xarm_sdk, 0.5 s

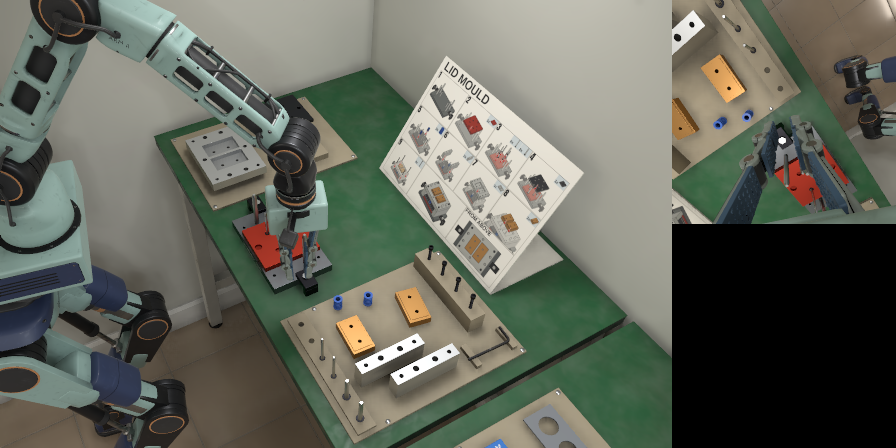R 458 -228 133, 0 1 -100, -99 16 1, 20. Base. Camera 267 -964 1059, 23 64 -73, 95 -32 1
arm.set_servo_cartesian([458.0, -228.5, 133.5, 179.7, 0.3, -99.4])
arm.set_gripper_position(123)
base.move(0.0, 0.0, 0.0)

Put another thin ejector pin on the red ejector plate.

arm.set_servo_cartesian([464.0, -332.6, 119.9, 179.9, 0.0, -99.4])
